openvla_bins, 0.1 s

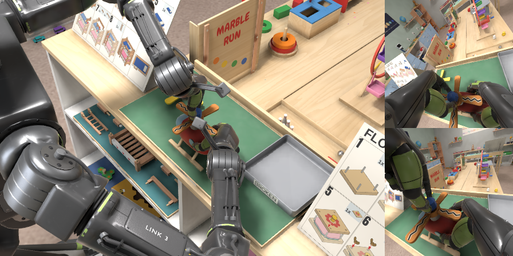R 30 28 1223, -52 8 85, 69 -55 47, 44, tips 15 18 124, 21 78 126, 4 77 126, -12 72 122, -27 73 109. L 8 -44 1183, 0 68 74, -31 70 -64, 13, tips 16 -27 124, 15 -65 125, 7 -45 63, -10 -43 56, -22 -41 51. Base. Camera 994, 0 -68 -73

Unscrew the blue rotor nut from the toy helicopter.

128 128 128 128 128 128 76 128 128 128 128 128 128 128 128 128 128 128 128 128 128 128 128 127 128 127 154 157 40 128 129 128 128 126 128 128 128 128 128 128 128 128 128 128 128 128 128
